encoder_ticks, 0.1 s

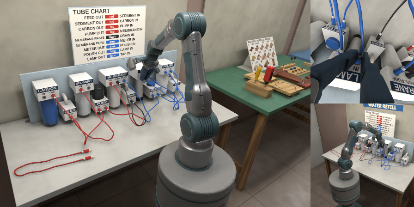R joints -1 20 105 13 30 -23, 643 34 206, 43 11 -89, -25 97 0, 13. Torso joints 96. Base. Camera -648 506 796, 80 -35 -49, -37 -93 6
2040,2273,3244,2191,2387,1785,13,96,0,0,2048

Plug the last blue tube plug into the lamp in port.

2041,2271,3246,2196,2380,1780,25,96,0,0,2048
